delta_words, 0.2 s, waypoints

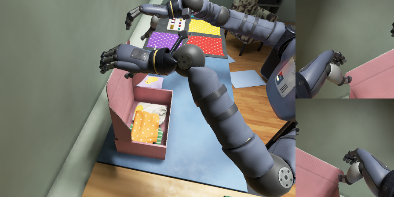R -45 341 659, -59 80 -9, -80 -58 15, 50, tips 15 15 124, 21 79 125, 4 80 125, -13 80 121, -28 82 109. L -89 342 435, -51 80 31, 80 57 -15, 50, tips 15 -14 125, 21 -80 125, 4 -79 126, -12 -80 122, -28 -82 109. Base. Camera 1588, 0 73 68, 100 1 0

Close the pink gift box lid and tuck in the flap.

R left 2 down 4 close 7t500505500i500495500m500495500r500495500l500495500 L left 2 down 4 away 1 close 7t500495500i500505500m500505500r500505500l500504500 B501500500
